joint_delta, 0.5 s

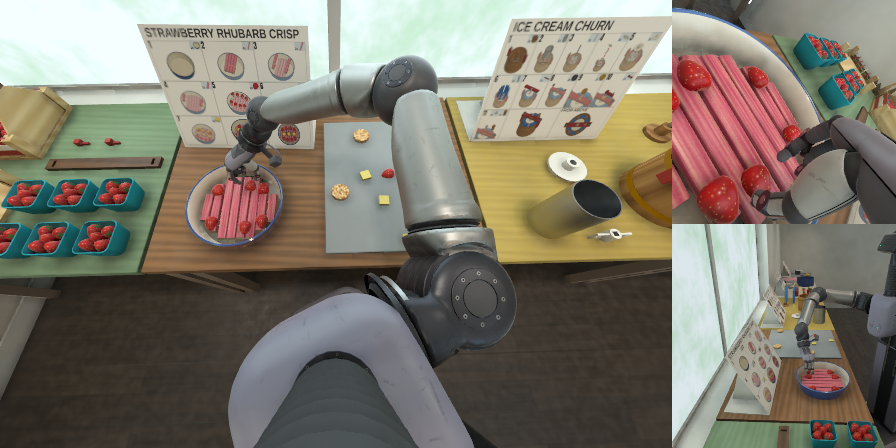R joints 104 23 55 81 -37 -36 -54, 527 37 60, -2 2 -100, 16 99 1, 20, tips 13 17 104, 12 64 105, 5 36 59, -8 34 52. Torso joints 712. Base. Head -26 67. Camera 104 -26 580, 35 -17 -92, -44 -90 0

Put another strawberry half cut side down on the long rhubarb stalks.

R527639488493495441473503t500497500i500500500m500500503r500500503 B500500500 E500499
